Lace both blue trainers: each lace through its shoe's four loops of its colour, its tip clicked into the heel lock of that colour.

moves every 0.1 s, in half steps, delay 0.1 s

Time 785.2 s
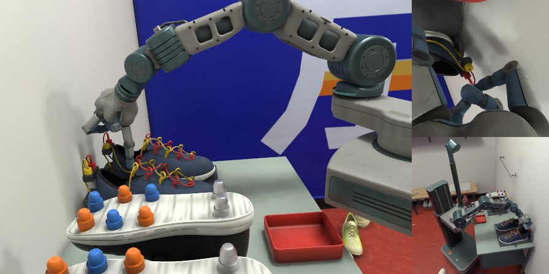C520 R423567454439572533441431542083t500375636i506500629m500477598r493500629e530496432

R519450490492490485500e515472512
R528448488489484474500e514470516
R534456484488474466500e507472521
R539468483489464462500e499480526
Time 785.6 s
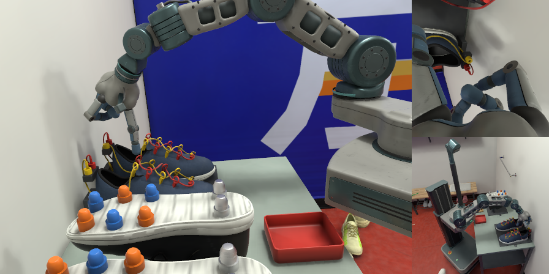C520 R428557452445579525431439540083t500375636i506500629m500477598r493500629e533490434

R542484485495456461500e493490523
R546500486501448460500
R544508486507442463500
R544510488511440465500
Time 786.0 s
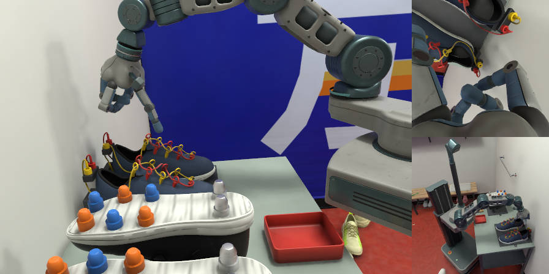C520 R437554448464593509409463517083t500375636i506500629m500477598r493500629e532487439

R541516491517440466500
R534522490520440468500
R525532491522438471500
R523536493526438473500
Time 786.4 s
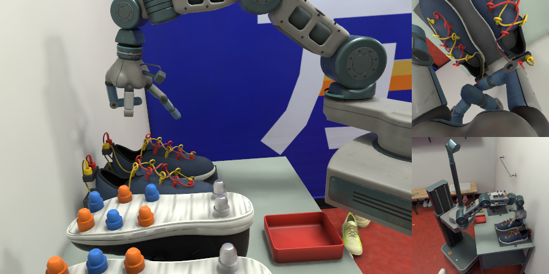C520 R446557446483598508405486472083t500375636i506500629m500477598r493500629e528487436

R521536495529440478500
R519534494531444482500
R514526498524456487500
R510518499517472492500
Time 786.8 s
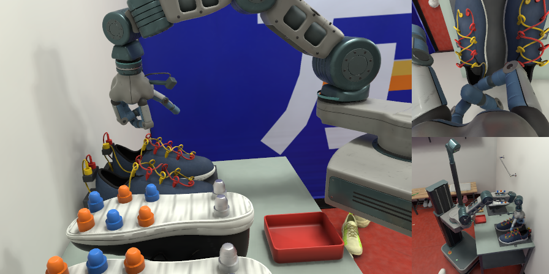C520 R451564445493597522426509433083t500375636i506500629m500477598r493500629e524486428

R504508501508486497500
R502502498504496499500
R500500500
hold
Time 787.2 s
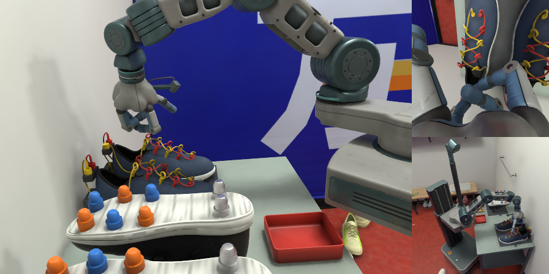C520 R452566445492596528436517425083t500375636i506500629m500477598r493500629e524485425

hold
hold
hold
Rt500516513i505500495m500510510r495500495
Rt500558530i514500496m500534524r486500496
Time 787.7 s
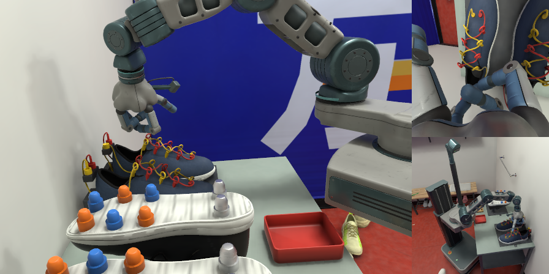C520 R452566445493595529436518425083t500375637i507500629m500477599r493500629e524486425

Rt500599527m500539526
Rt500604507m500530515
Rt500567494i505500499m500515506r496500499
Rt500531491m500506500r498500499
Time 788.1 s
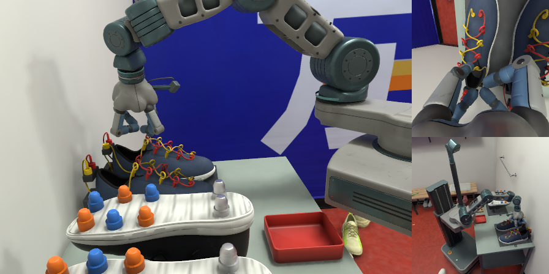C520 R452566445493595529436518425014t500481665i520500625m500513623r480500625e524486425

Rt500511495m500506501
Ri500500499r500500499
Ri499500500
Rt500492501m500495502
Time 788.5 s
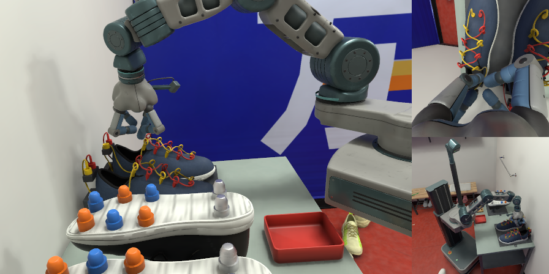C520 R452566445493595529436518425001t500500658i521500624m500520624r479500624e524486425

Rm500495502
Rt500492501m500495502
Rt500474508m500495502
Rt500473508m500495501
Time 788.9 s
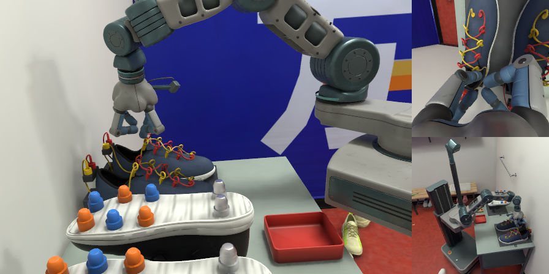C520 R452566445493595529436518425006t500491659i521500625m500515627r479500624e524486425

Rt500473507m500495501
Rt500472503m500494500
Rt500472501m500494499
Rt500472499m500493497
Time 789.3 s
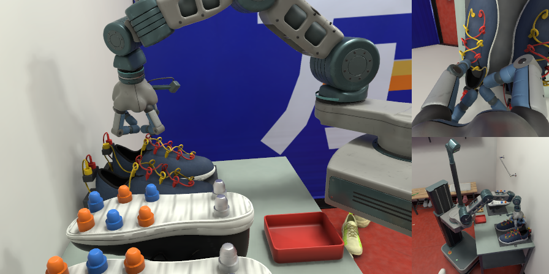C520 R452566445493595529436518425037t500453668i520500625m500509628r479500624e524486425

Rt500473496m500493496
Rt500478495m500493496
Rt500483495m500493495
Rt500484494m500493495
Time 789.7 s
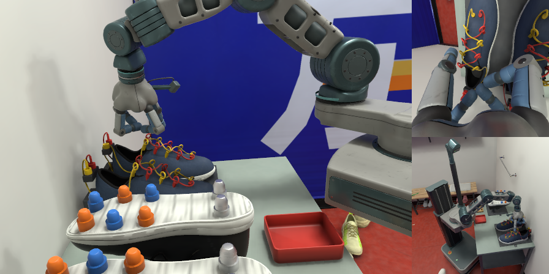C520 R452566445493595529436518425062t500420664i520500625m500501624r479500624e524486425

Rt500491496m500494500
Rt500488494m500494495
Rt500483491m500494494
Rt500481489m500494492
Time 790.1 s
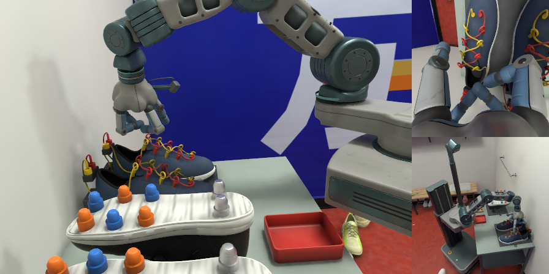C520 R452566445493595529436518425069t500405658i520500625m500493620r479500624e524486425

Rt500482489m500494493
Rt500484488m500494494
Rt500486488m500495494
Rt500490490m500495494
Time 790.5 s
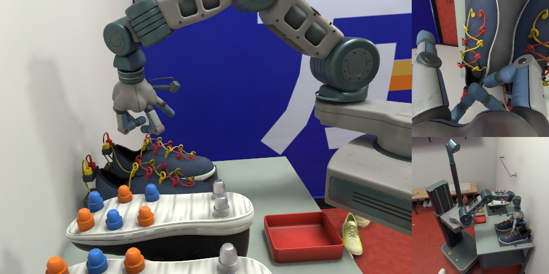C520 R452566445493595529436518425086t500382643i520500625m500486611r479500624e524486425

Rm500495494
Rm500495494
Rm500495494
Rt500496497m500495493
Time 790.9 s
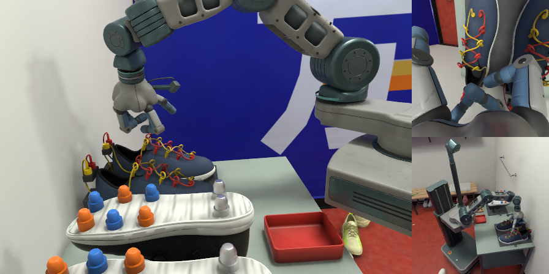C520 R452566445493595529436518425084t500378639i520500625m500480604r479500624e524486425

hold
hold
R500504500506498497500
R500510502513496494500
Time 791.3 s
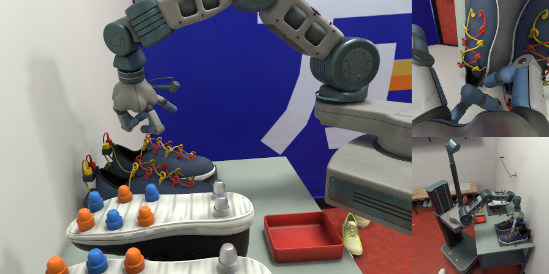C520 R452566445493595529436518425084t500374636i520500625m500476599r479500624e524486425

R496520501524492487500
R497526504533490482500
R498530502541488481500
R498530502543486481500
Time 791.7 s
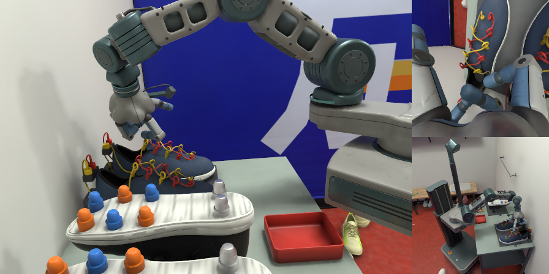C520 R451571446499589546444538426084t500374636i520500625m500476598r479500624e516490416

R499530504543486481500
R499528504541488481500
R500522502532490486500
R500514500521492491500
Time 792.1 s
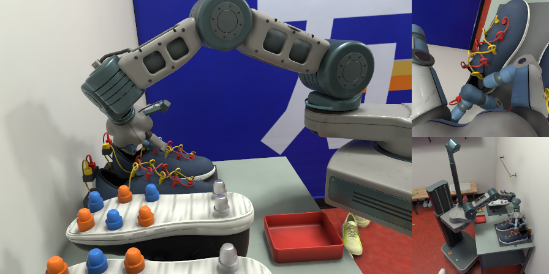C520 R451576448505572569457564436084t500374636i520500625m500476598r479500624e505501401

R502506502513496496500
hold
hold
hold
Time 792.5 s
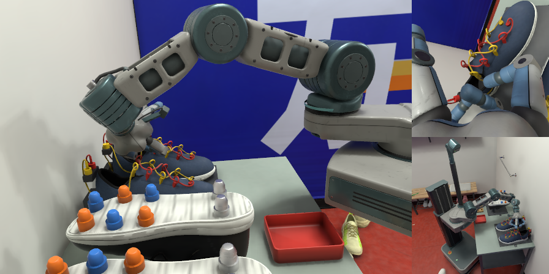C520 R451577448504566575461570440084t500374636i520500625m500476598r479500624e503505396

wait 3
R499502504
R499506508
R498512512
R500514512
